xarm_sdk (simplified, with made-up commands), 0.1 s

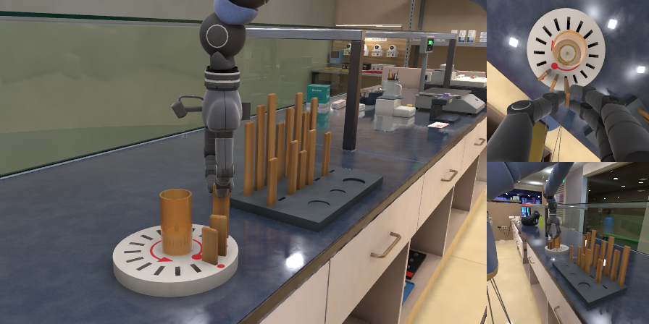R 628 206 154, 3 -4 -100, 62 -79 5, 3, tips 0 -14 176, 15 12 178, -15 11 178. Base. Camera 221 863 423, 46 -84 -28, -87 -49 2
arm.set_servo_cartesian([628.1, 205.8, 154.3, 177.2, -0.2, 38.1])
arm.set_gripper_position(17)
arm.move_thumb(0.0, -14.1, 175.8)
arm.move_index(15.2, 11.7, 177.6)
arm.move_middle(-15.2, 11.4, 177.7)
base.move(0.0, 0.0, 0.0)

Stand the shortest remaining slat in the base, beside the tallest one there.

arm.set_servo_cartesian([628.0, 205.2, 147.0, 177.5, -0.5, 38.1])
arm.set_gripper_position(1)
arm.move_thumb(0.0, -3.9, 171.5)
arm.move_index(15.2, 4.2, 174.3)
arm.move_middle(-15.2, 3.9, 174.4)
